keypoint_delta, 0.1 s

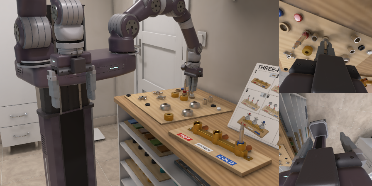R -177 231 721, 0 100 0, -76 0 -65, 94. L 291 429 1505, -1 100 0, 54 0 -84, 13. Base. Camera 491, 0 29 96, 100 1 0

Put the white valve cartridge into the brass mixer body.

R500500500500500500500500500 L500468493494500512508500489 B500500500
